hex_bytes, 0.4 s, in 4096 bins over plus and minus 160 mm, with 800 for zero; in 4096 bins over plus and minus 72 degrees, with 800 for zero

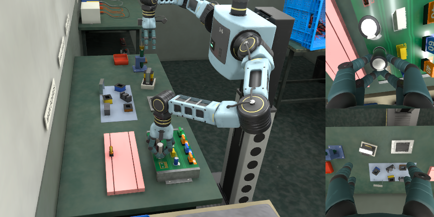R -50 549 1521, 0 100 0, 19 0 -98, 112, tips 19 -66 131, 19 66 131, -19 66 131, -19 -66 131. L 21 758 920, -3 100 -1, 100 3 -6, 23, tips 18 18 130, 19 -21 130, -19 -3 129, -19 7 129. Base. Camera 826, 2 52 85, 100 -4 0

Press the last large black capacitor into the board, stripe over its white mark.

8007FC8018008008000008008008008008008008008008008008008007FB7F9826800800800ED0800800800800800800800800800800800800800800800
